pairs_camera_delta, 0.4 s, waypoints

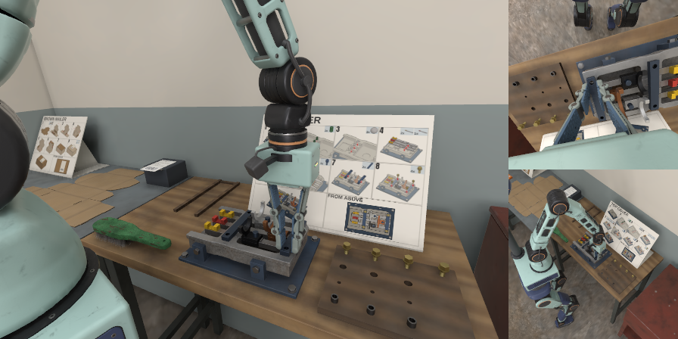R 65 130 485, 5 94 34, -90 -10 43, 17. Base. Camera 360, -6 -94 -34

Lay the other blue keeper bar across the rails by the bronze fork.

grip=+15 | base forward=+0 left=+0 turn_left=+0.0
